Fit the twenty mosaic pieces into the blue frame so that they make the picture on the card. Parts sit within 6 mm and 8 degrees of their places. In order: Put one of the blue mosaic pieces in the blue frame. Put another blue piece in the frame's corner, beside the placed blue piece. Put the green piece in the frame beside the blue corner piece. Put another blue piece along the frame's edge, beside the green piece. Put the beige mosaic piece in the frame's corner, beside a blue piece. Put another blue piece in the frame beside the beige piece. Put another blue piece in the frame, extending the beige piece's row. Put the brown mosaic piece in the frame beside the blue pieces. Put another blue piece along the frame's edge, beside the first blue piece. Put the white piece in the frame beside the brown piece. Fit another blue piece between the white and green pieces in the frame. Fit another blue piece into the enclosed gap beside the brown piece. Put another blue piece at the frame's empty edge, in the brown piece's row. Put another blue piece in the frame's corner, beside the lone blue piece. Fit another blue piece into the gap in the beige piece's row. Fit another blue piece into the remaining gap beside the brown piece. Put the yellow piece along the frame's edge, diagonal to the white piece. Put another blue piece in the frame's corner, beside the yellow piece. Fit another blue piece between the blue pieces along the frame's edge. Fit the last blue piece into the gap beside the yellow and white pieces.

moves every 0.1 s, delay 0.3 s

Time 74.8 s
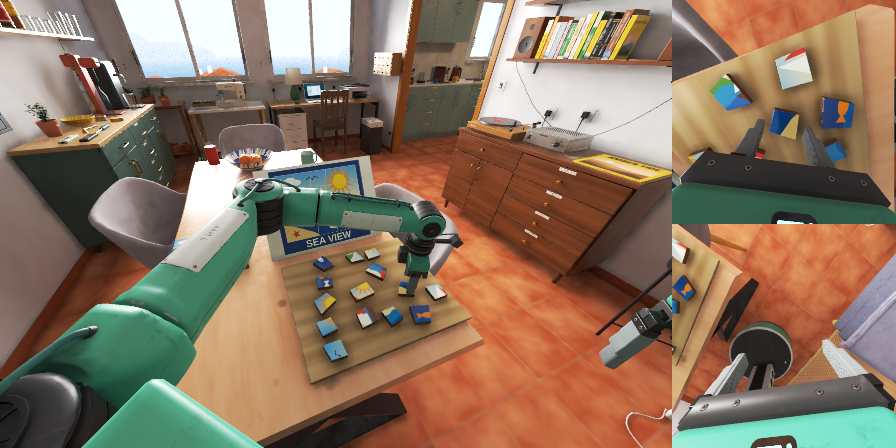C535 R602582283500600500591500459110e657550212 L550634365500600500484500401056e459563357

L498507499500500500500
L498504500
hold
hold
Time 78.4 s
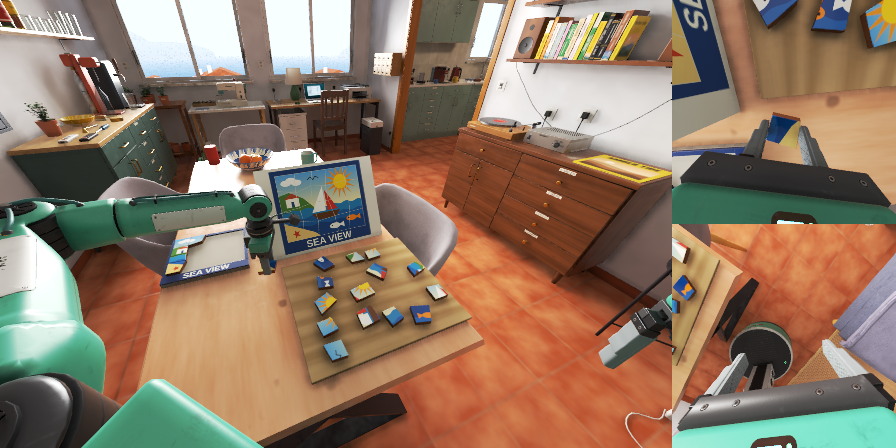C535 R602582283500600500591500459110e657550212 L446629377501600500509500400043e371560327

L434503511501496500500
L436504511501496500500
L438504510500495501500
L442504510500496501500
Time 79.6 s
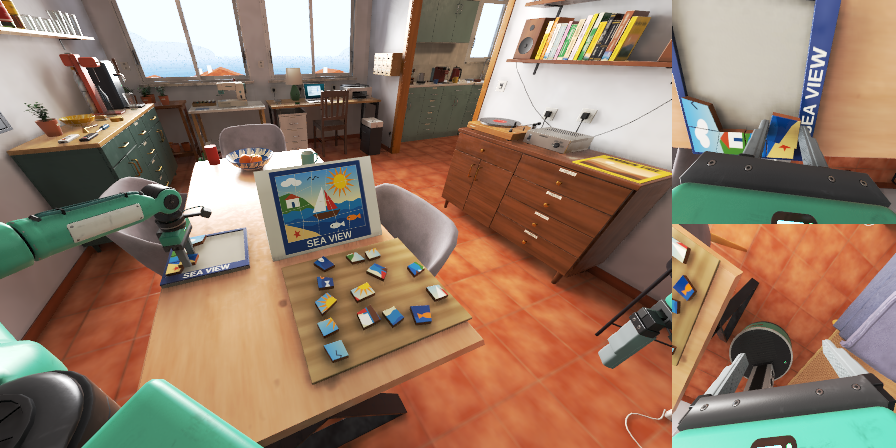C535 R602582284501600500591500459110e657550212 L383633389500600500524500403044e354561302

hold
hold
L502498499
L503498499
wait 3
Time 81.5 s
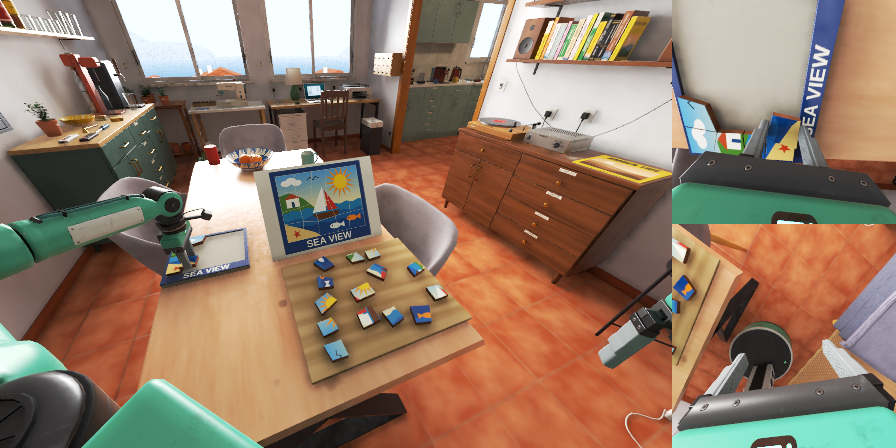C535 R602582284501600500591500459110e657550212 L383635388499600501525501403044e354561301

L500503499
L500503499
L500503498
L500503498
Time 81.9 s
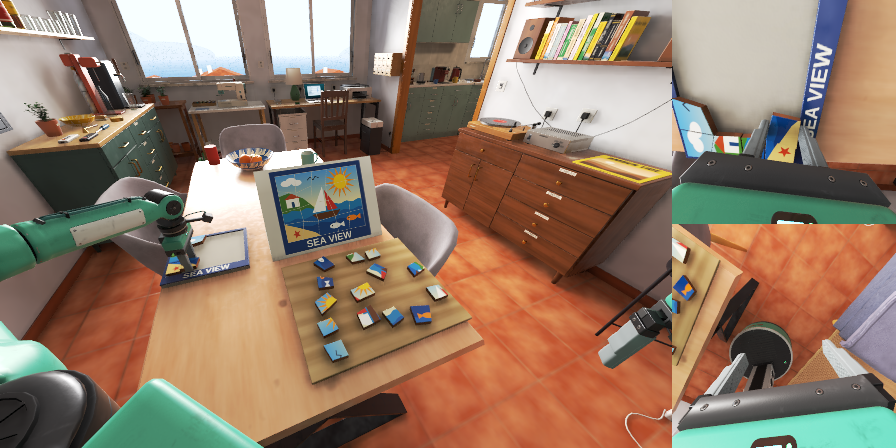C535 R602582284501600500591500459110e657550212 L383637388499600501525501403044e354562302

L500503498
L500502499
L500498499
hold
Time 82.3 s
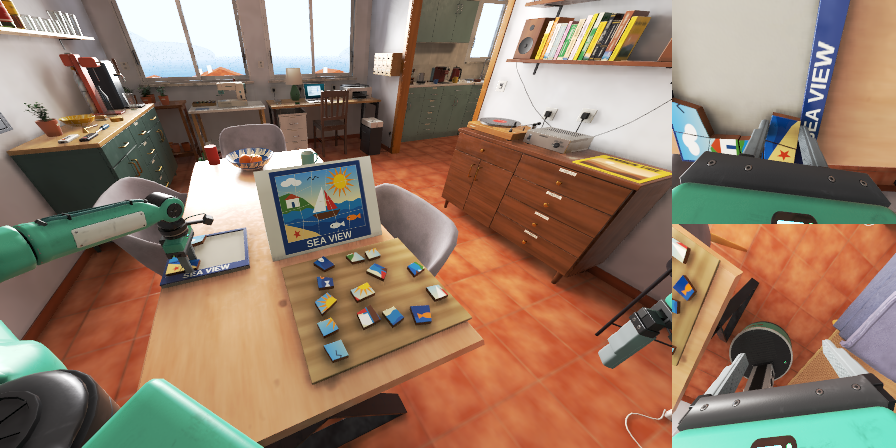C535 R602582284500600500591500459110e657550212 L383639388499600501525501403044e354562302

hold
hold
hold
hold
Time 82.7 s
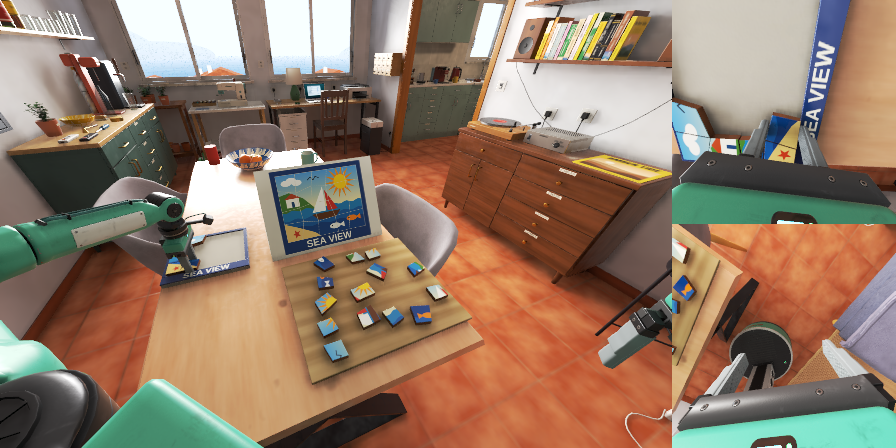C535 R602582284501600500591500459110e657550212 L383639388499600501525501403044e354562302

L500499499500500500510
L500499499500500500508
hold
hold
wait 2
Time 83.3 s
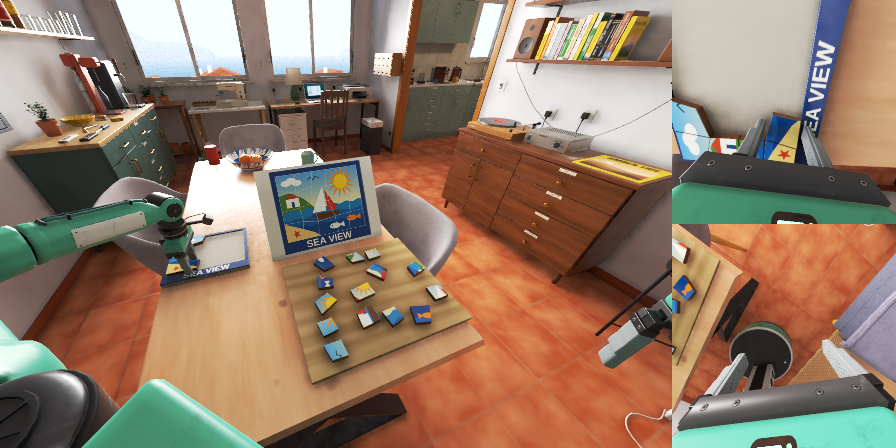C535 R602582284501600500591500459110e657550212 L383639388499600501525501403052e354562302

L501494499
L501489499500499500503
L502484498
L506482497500496500500
L520483496500489500500
L535487494500481500500
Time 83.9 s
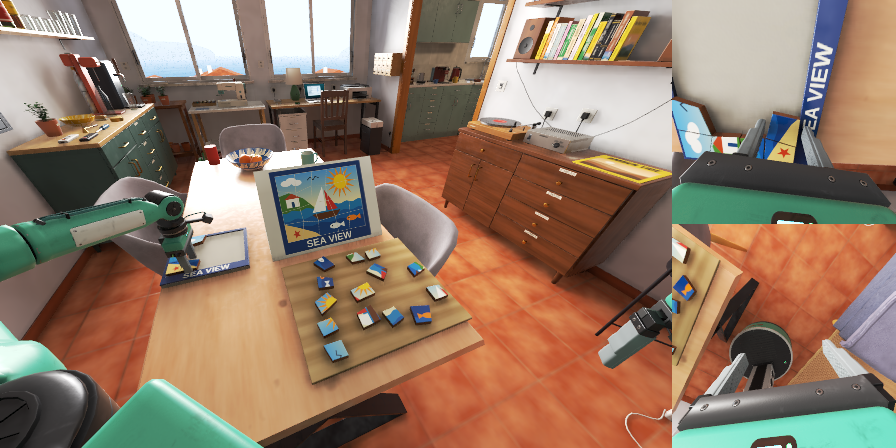C535 R602582284501600500591500459110e657550212 L383637388499600501526501403055e354562302

L548492493500473500500
L556496493500468500500
L560498493500466500500
L560498494501465499500
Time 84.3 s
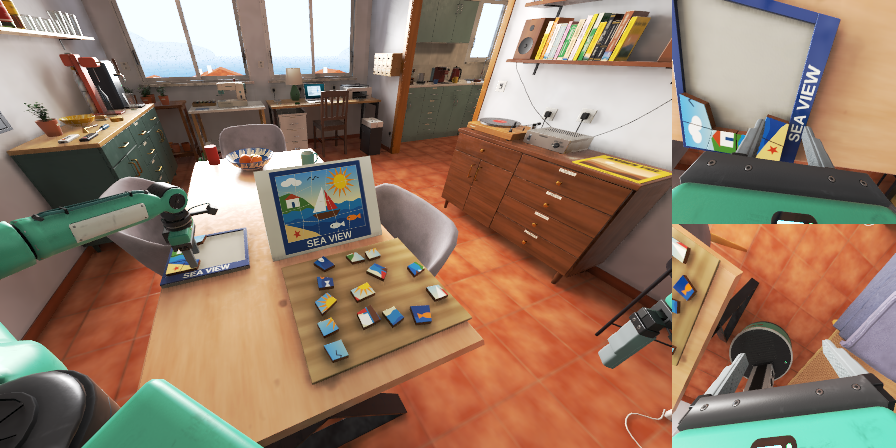C535 R602582284501600500591499459110e657550212 L392631387499600501541501409055e354561302

L561499496501465499500
L561499497500465499500e524500535
L561500499500466499500e528498537
L560500500500466500500
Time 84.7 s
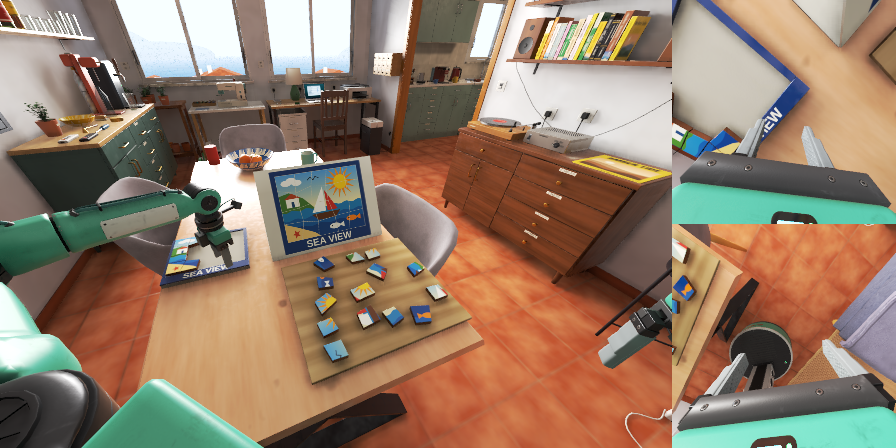C535 R602582284501600500591499459110e657550212 L416630384499600501579501439055e359562311

L561501501500465500500
L560501503500465499500
L560503504501465499500
L560503505501465499500
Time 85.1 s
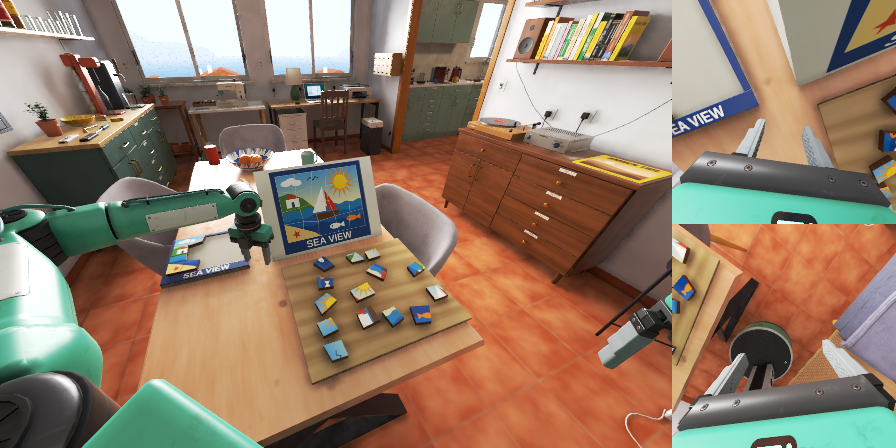C535 R602582283501600500591500459110e657550212 L446630384499600500600501492055e375563330

L558504506500467499500e546504530
L553503507500469499500e545503526
L544502506501474499500e538501520
L533501505501480500500e530503514
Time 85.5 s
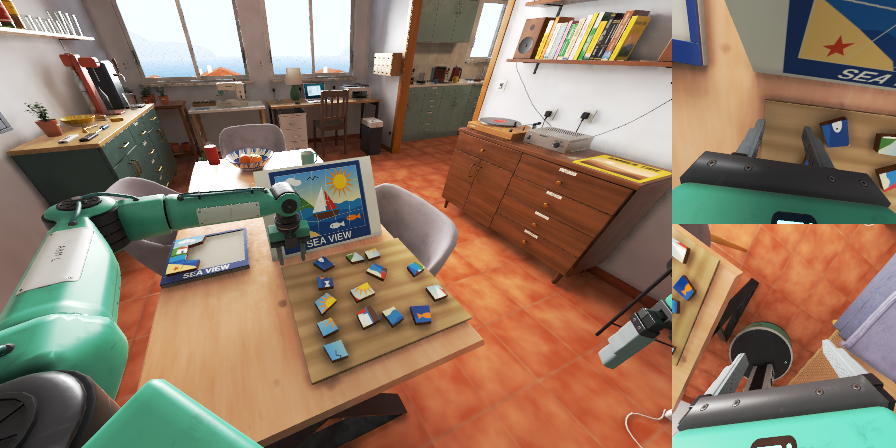C535 R602582283501600500591500459110e657550212 L469632386499600500593501537055e388564341

L519499503500488500500e519503508
L509500501500495499500e510502504
hold
hold
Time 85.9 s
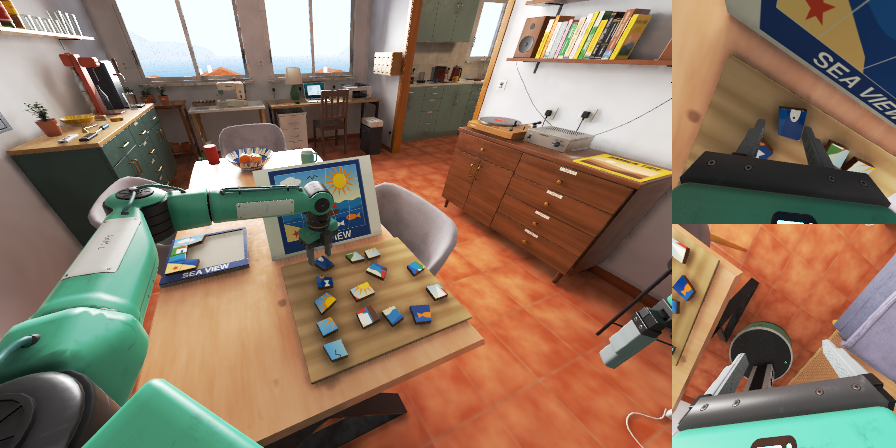C535 R602582283500600500591500459110e657550212 L488633389500600500572500569055e404565350

hold
hold
hold
hold
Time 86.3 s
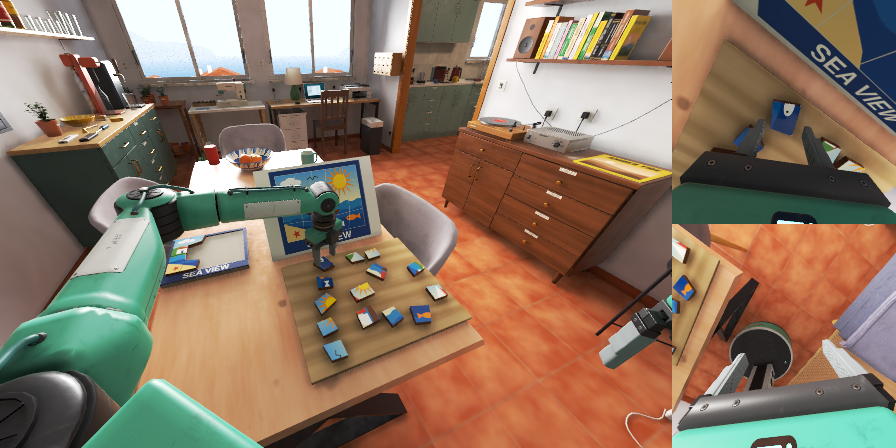C535 R602582283500600500591500459110e657550212 L490633390500600500569500572055e406565351

L498499499
hold
L499500500
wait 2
L500502499500499500500
L500505499
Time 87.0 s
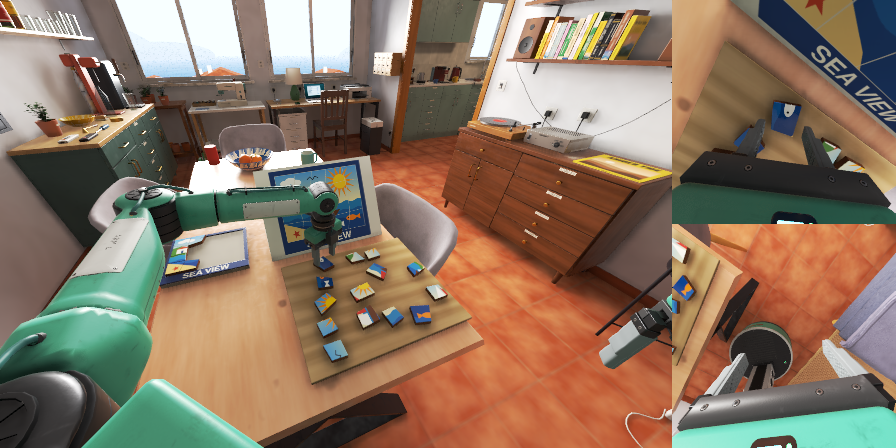C535 R602582283500600500591500459110e657550212 L490633390500600500569500572055e406565351

L500509499
L500512499
L500511499
L500508499
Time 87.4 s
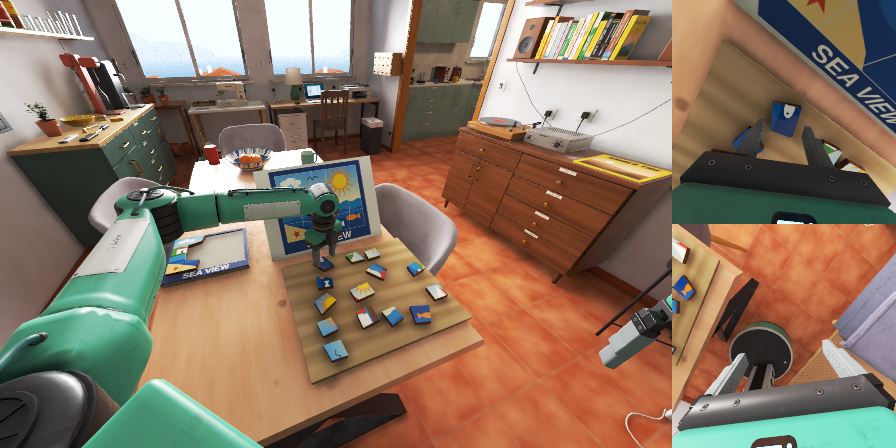C535 R602582283500600500591500459110e657550212 L490635390500600500568500573055e406566351

L500504499
hold
hold
L499499499500500500473
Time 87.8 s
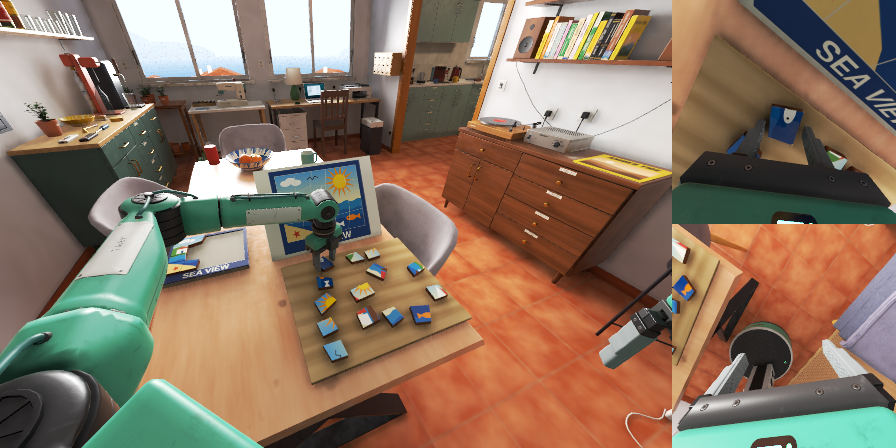C535 R602582283500600500591500459110e657550212 L490639390500600500568500573055e407568351

hold
hold
hold
hold
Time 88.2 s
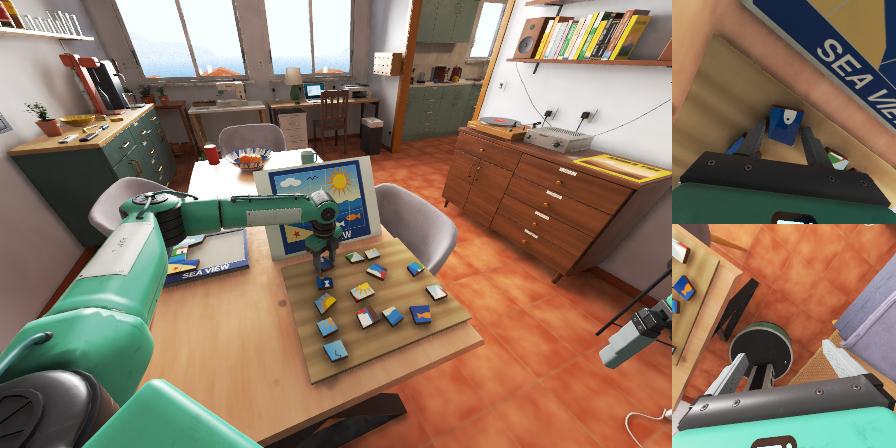C535 R602582283500600500591500459110e657550212 L490640390500600500568500573043e407568351

hold
L500494500
L500488499
L500481499
L498477498500501500500
L491479497500505500500
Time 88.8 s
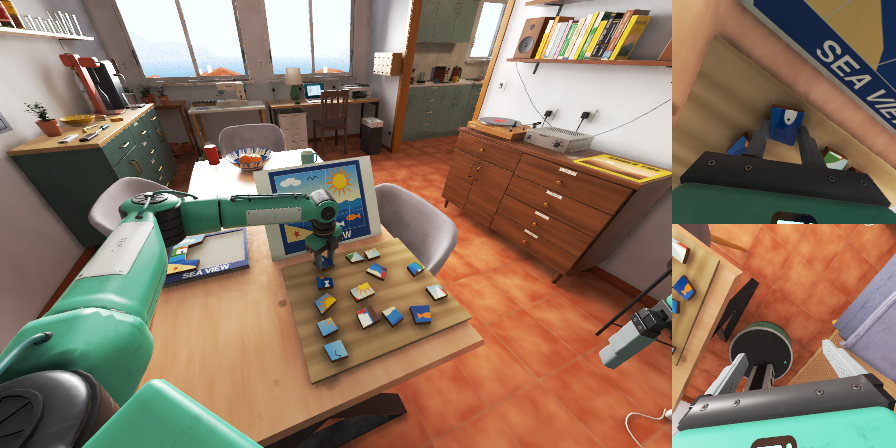C535 R602582283500600500591500459110e657550211 L490638390500600500568500573041e406568351

L482485495500510500500
L467491492500519500500e472494487
L453495489500527500500e463493481
L444497489500532500500
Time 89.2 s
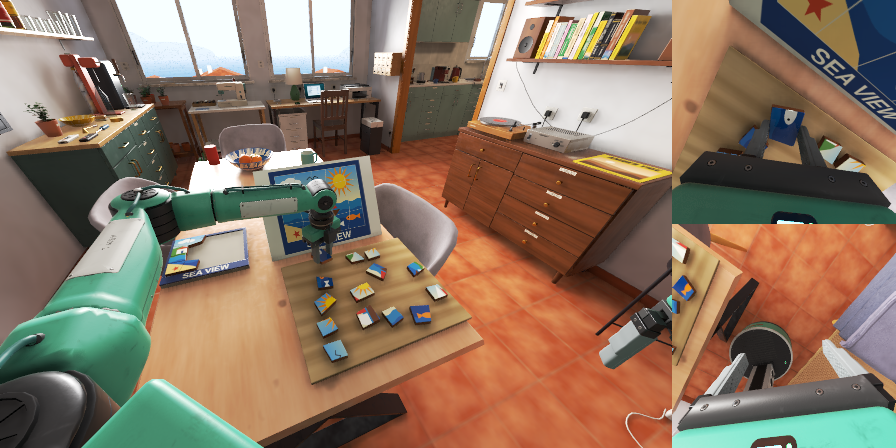C535 R602582283500600500591500459110e657550212 L487630389500600500572500569041e404565350

L442499490500534501500
L441499492500534501500
L441500494499534501500
L440500497499534500500
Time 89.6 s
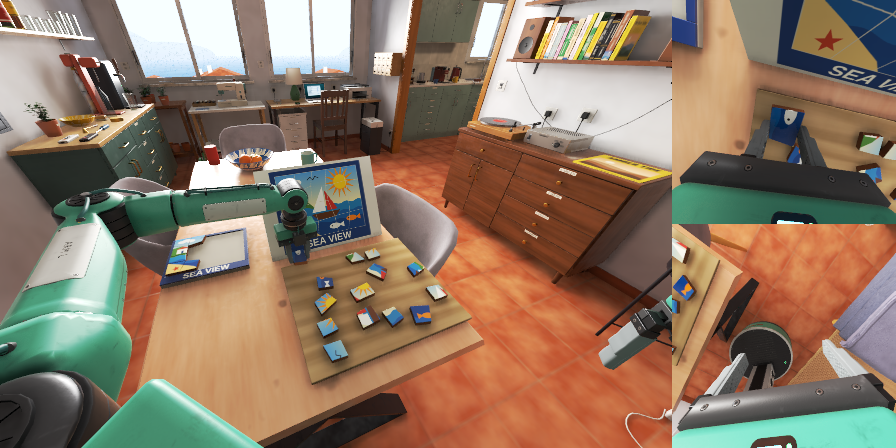C535 R602582283500600500591500459110e657550212 L468629385501600500594499535041e389563342

L441500499500534500500
L441501502500535500500
L441502504500535501500
L442504506500534501500
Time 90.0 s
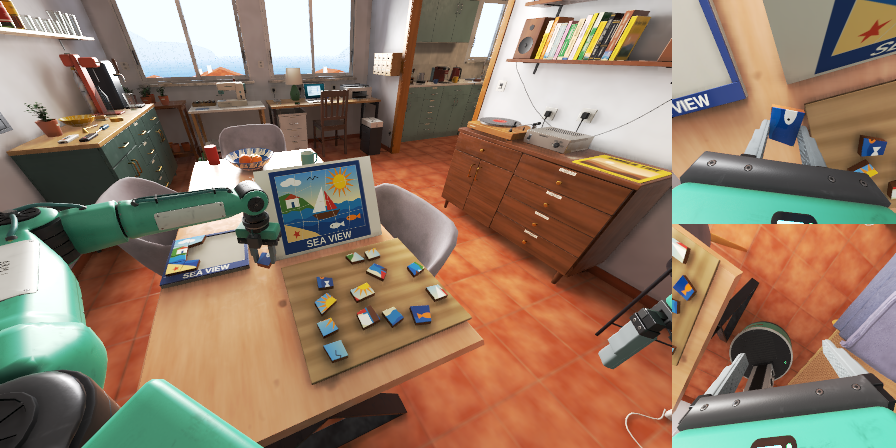C535 R602582283500600500591500459110e657550212 L442629383501600500599499485041e371563327

L442505508500534501500
L445504510500533500500
L449503512501532500500
L458503510501526500500
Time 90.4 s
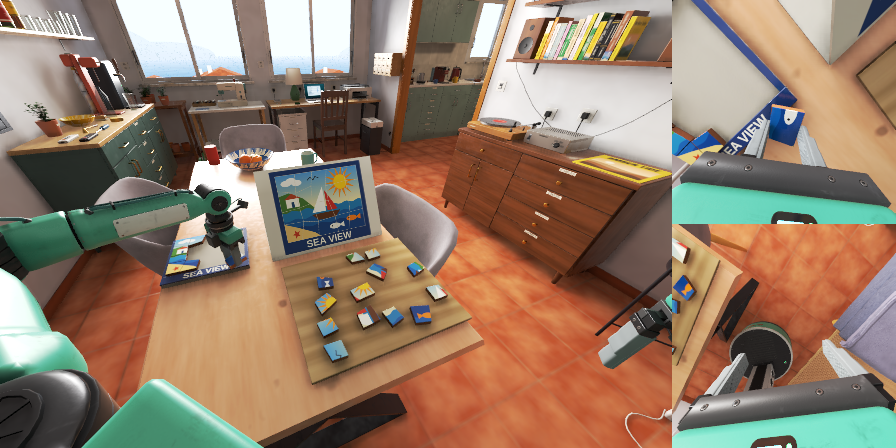C535 R602582284500600500591500459110e657550212 L414631386500600500575500434041e359562312

L469502508501519501500
L482500505500512501500
L492499502500506501500
L498499500
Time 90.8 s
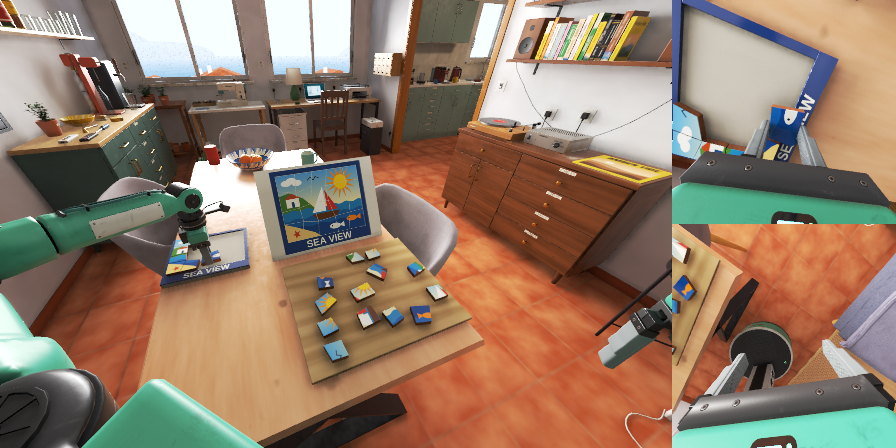C535 R602582284500600500591500459110e657550212 L397633390500600500547500412041e357562307

hold
hold
hold
hold
L501498499
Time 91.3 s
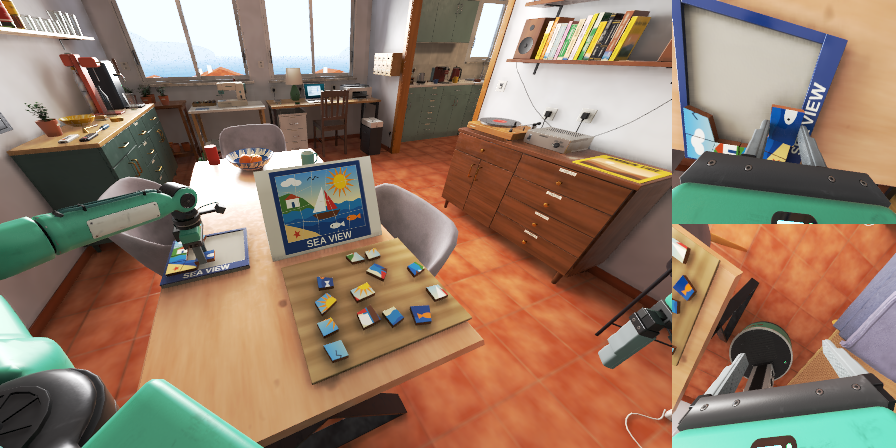C535 R602582284501600500591500459110e657550212 L393633392499600500539501408041e357562307

hold
L501498499
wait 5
L501499499
L501501499
L500502499500500499500
L500503499
L500503499
L500503499
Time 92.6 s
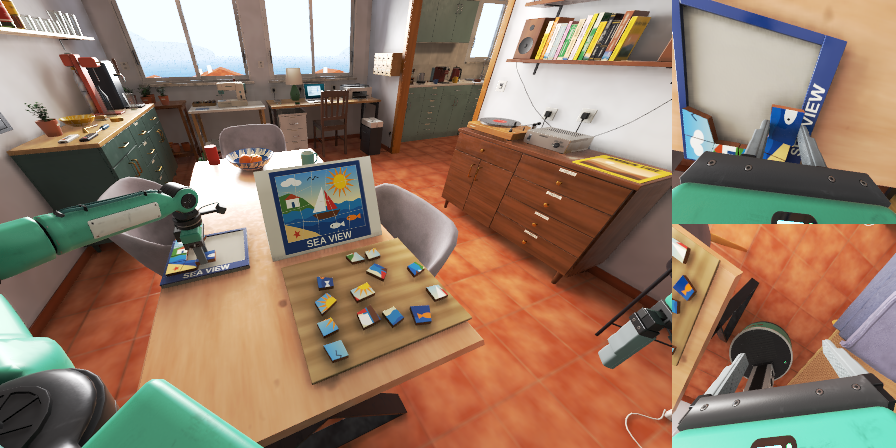C535 R602582284500600500591500459110e657550212 L393634392500600500539501408041e357562307

L500503499
L500503499
L501503499
L501503499
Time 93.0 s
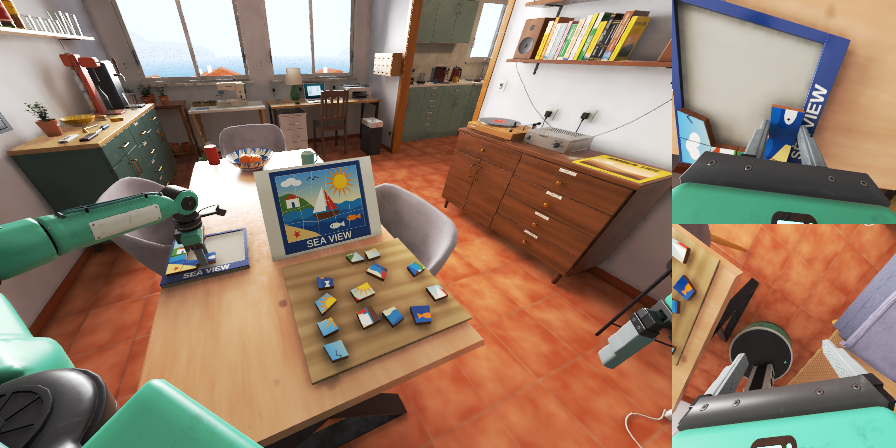C535 R602582284500600500591500459110e657550212 L393636392500600500539500408041e357562307

L500503498
L499503498
L500503498
L500503498
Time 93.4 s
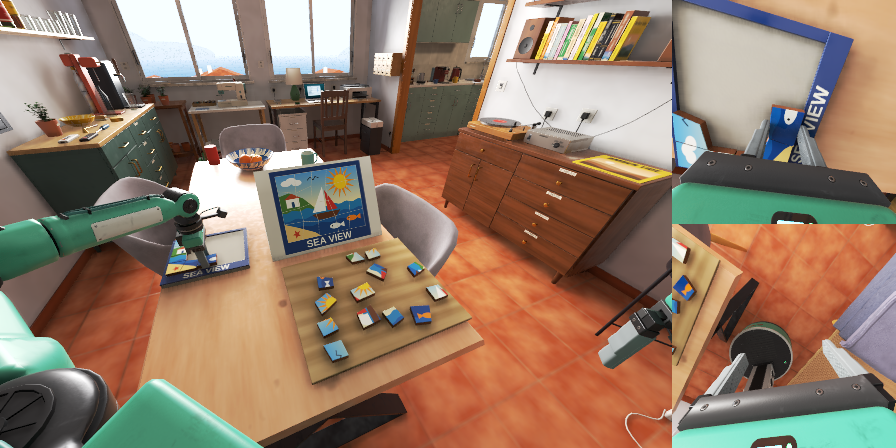C535 R602582284500600500591500459110e657550212 L393638392500600500539500408041e357562308

L500502499
L500498499
hold
hold
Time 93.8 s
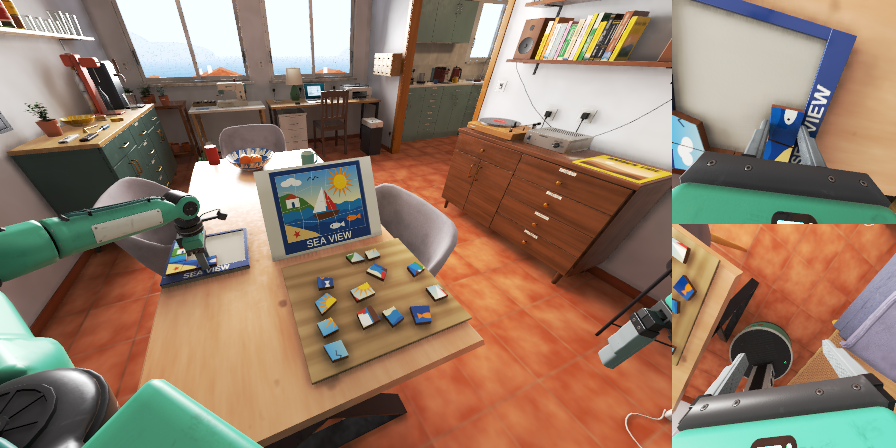C535 R602582284500600500591500459110e657550212 L393639391500600501539501408041e357563308

hold
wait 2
L501499499500500500510
L501499499500500500508
hold
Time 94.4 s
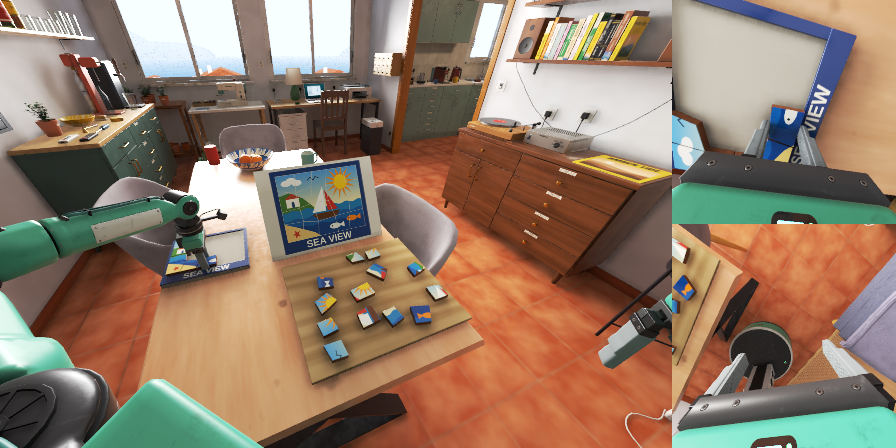C535 R602582284500600500591500459110e657550212 L393639391500600500539500408041e357563308

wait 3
L500494499
L500489498500500500509
L502484498
L507481496
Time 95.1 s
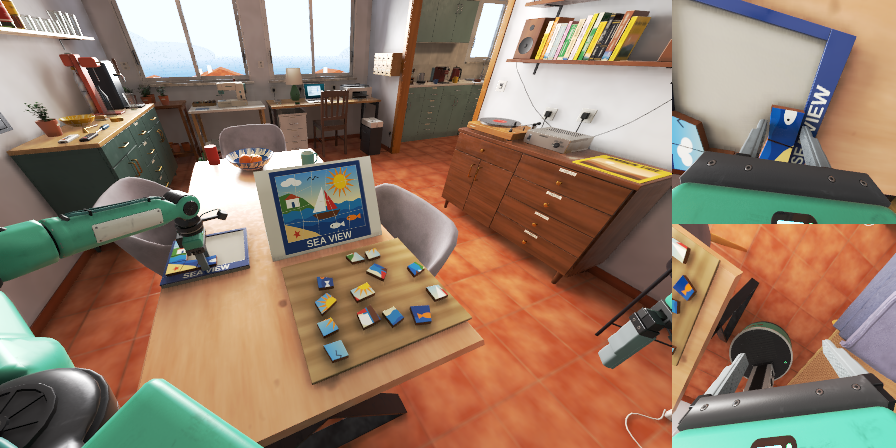C535 R602582284501600500591500459110e657550212 L393639391500600500539500408049e357563308

L521483491500499501500
L536487485
L550492479500499500500
L559495476500498500500
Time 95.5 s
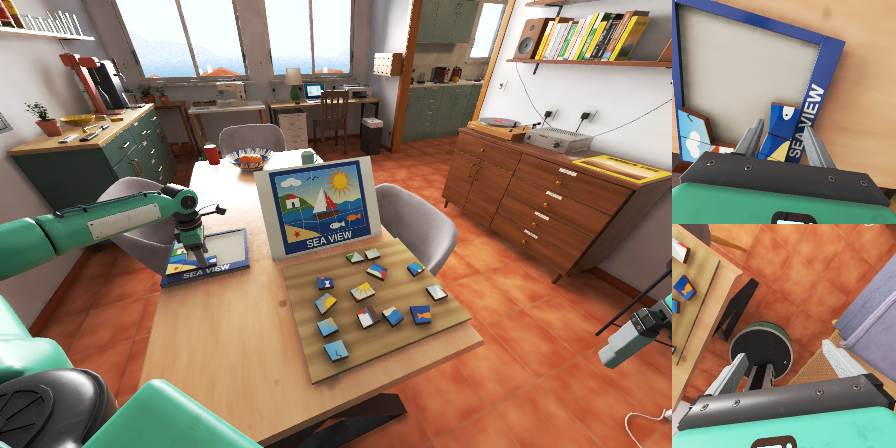C535 R602582284501600500591500459110e657550212 L394633391500600500539500408058e357562307

L562497475500498500500
L563499474500498500500
L562500474500498500500
L563499475500498499500e522503530
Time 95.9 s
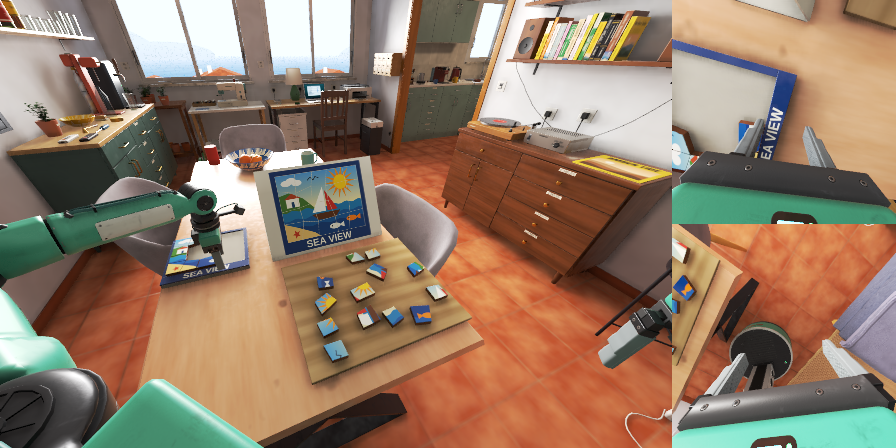C535 R602582284501600500591500459110e657550212 L414630383500600500542501409058e358562309

L563499475500498499500e527502533
L563499475
L562500474499498500500
L562500474
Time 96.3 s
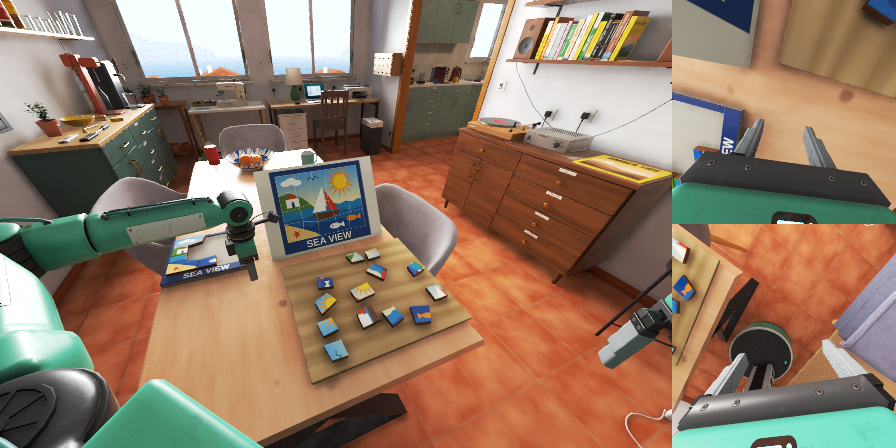C535 R602582284501600500591499459110e657550212 L441630372500600500544501410058e365564320

L562502475500498499500e546507536
L563503475500498499500e550507535
L562503475500498499500e553508532
L562503474500498499500e558510529
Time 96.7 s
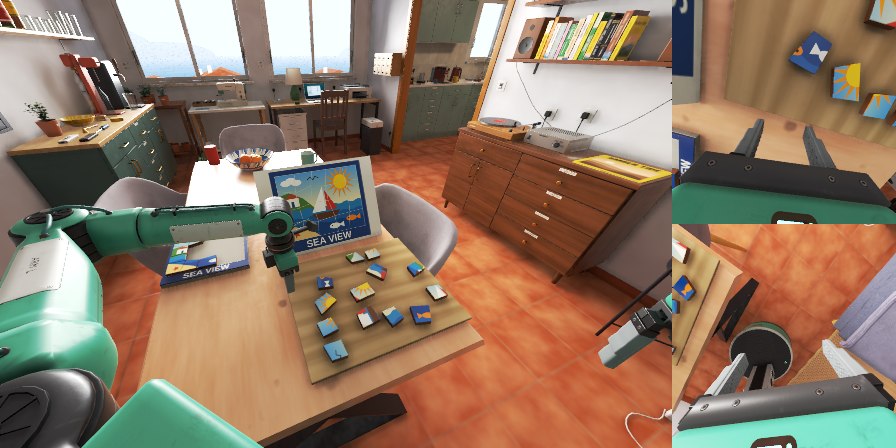C535 R602582283501600500591500459110e657550212 L468630362499600500547500412058e380567335

L560504475500498500500e561508526
L556504477
L546502482500499499500
L535501485500499499500
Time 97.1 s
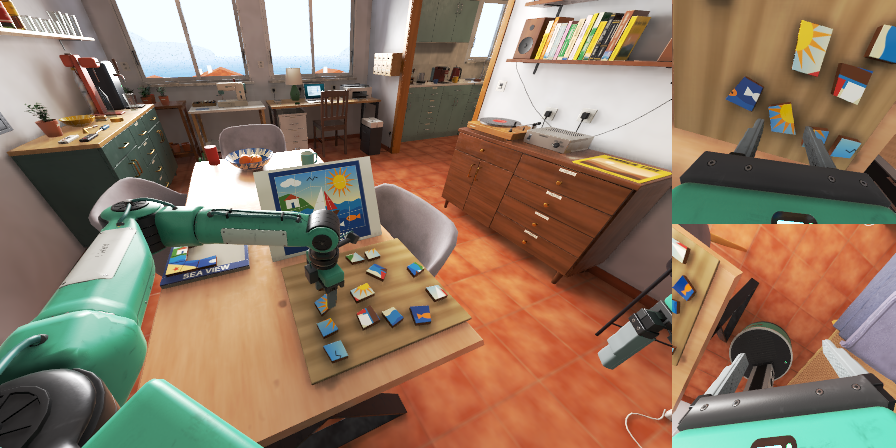C535 R602583283501600500591500459110e657551212 L495632351500600500550500413058e402571349

L520500491
L509500496
hold
hold
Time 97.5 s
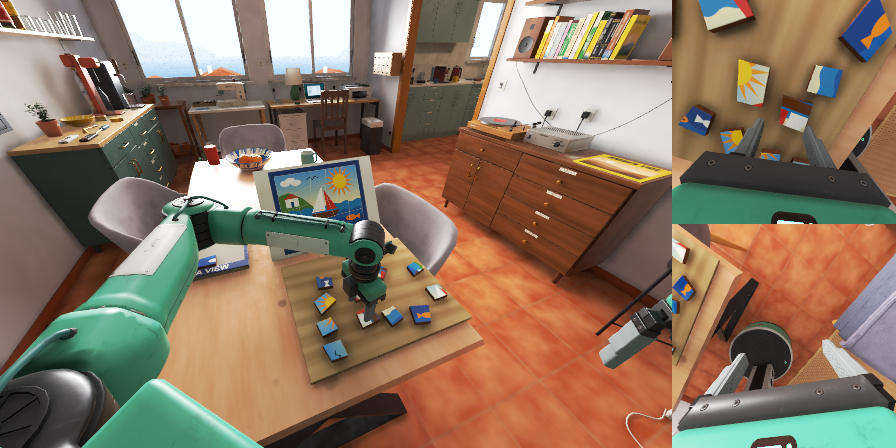C535 R602582283500600500591500459110e657550212 L516633343499600500551500414058e424573355

L499499499
hold
hold
hold
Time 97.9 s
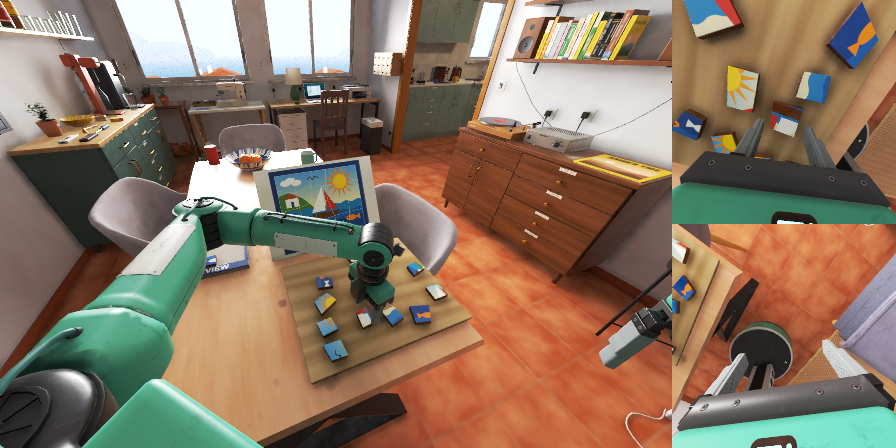C535 R602582283500600500591500459110e657550212 L518633342500600500551500414058e426573356

L498500500
L497500500
hold
L499499500
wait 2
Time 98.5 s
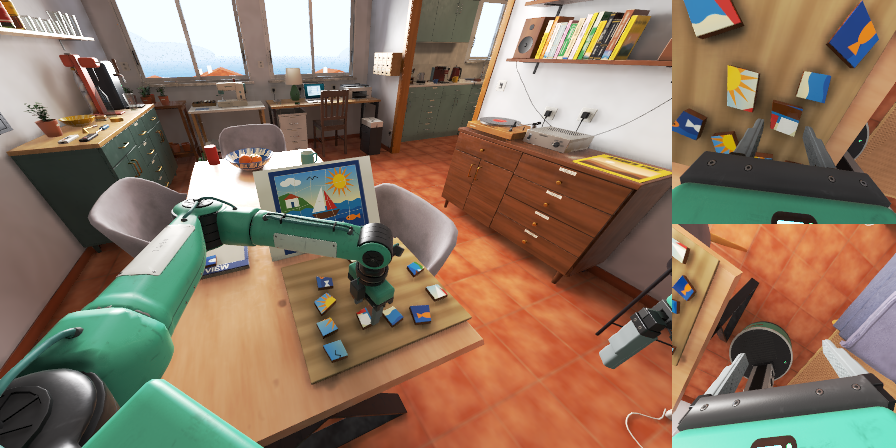C535 R602582283500600500591500459110e657550212 L518633342500600500551500414058e426574356

L499502499
L500506499500499499500
L500510498
L500511499
L500510499
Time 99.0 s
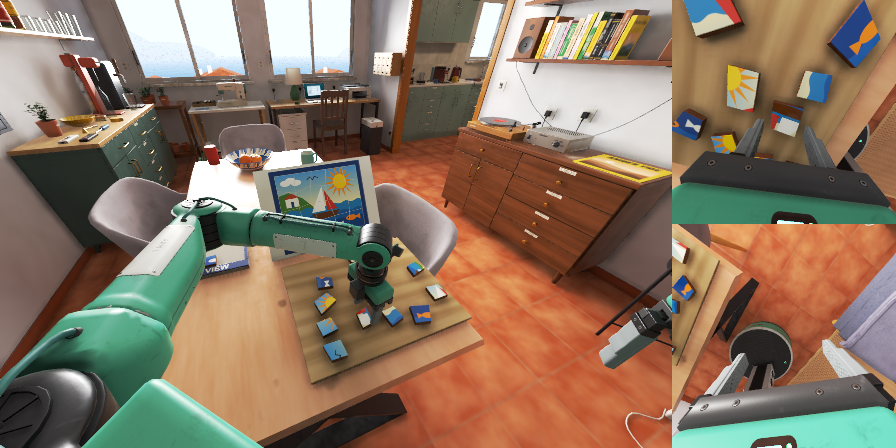C535 R602582283500600500591500459110e657550212 L518634342500600500551500414058e426574356

L499508499
L499504499
L499501500500500500500
hold
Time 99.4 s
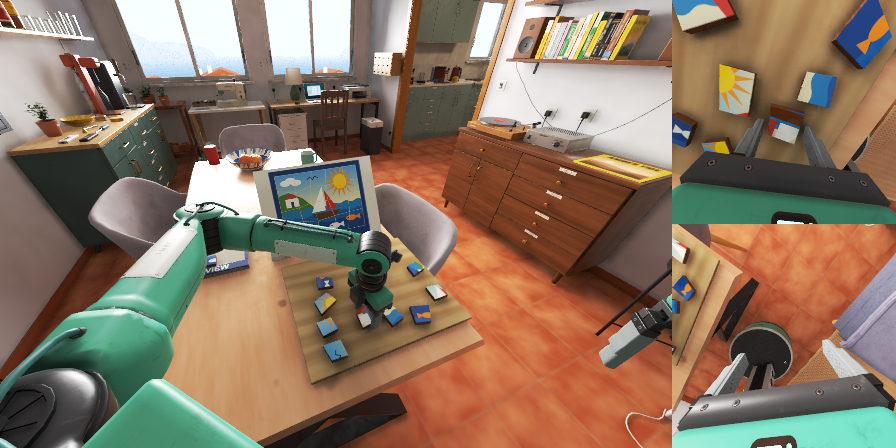C535 R602582283500600500591500459110e657550212 L518639342501600499552499415058e426576355

L499500499500500500474
L499499499
hold
hold
hold
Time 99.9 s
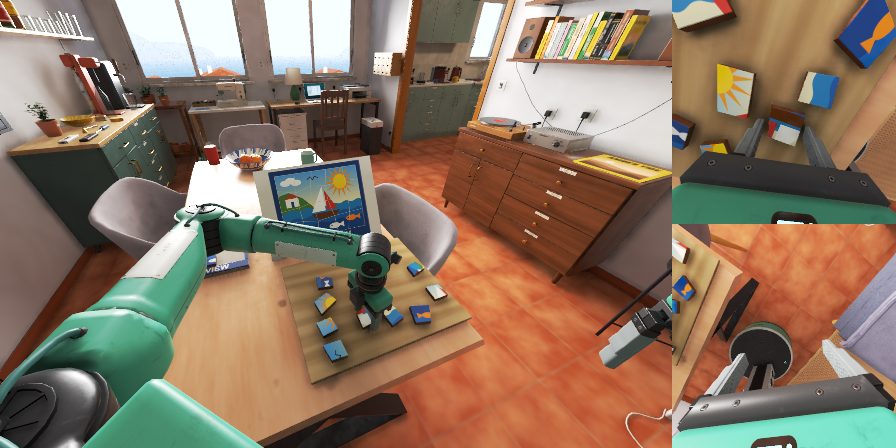C535 R602582283500600500591500459110e657550212 L518640341500600499552499415045e426577355

hold
L499494500
L499488500
L499482499
L498479499
